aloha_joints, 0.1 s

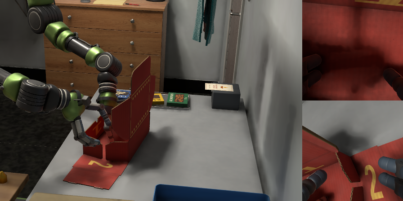R joints 27 -17 98 74 -67 51, 485 -255 896, 67 9 -73, -29 -88 -38, 66, tips 0 -42 142, 12 41 143, -12 41 143. L joints -30 9 69 37 -56 93, 492 -65 803, 24 0 -97, -13 -99 -3, 82, tips 0 50 145, 12 -49 147, -12 -49 147. Torso joints 753. Camera 769 -1384 1486, -11 92 -38, 99 14 3
[-0.531, 0.163, 1.197, 0.645, -0.974, 1.617, 0.65, 0.000, 0.050, 0.145, 0.012, -0.049, 0.147, -0.012, -0.049, 0.147, 0.466, -0.292, 1.706, 1.285, -1.174, 0.889, 0.52, 0.000, -0.042, 0.142, 0.012, 0.041, 0.143, -0.012, 0.041, 0.143, 0.753]

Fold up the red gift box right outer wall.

[-0.527, 0.184, 1.112, 0.676, -0.926, 1.564, 0.65, 0.000, 0.051, 0.145, 0.012, -0.049, 0.147, -0.012, -0.049, 0.147, 0.464, -0.224, 1.637, 1.281, -1.171, 0.893, 0.52, 0.000, -0.042, 0.142, 0.012, 0.041, 0.142, -0.012, 0.041, 0.143, 0.752]
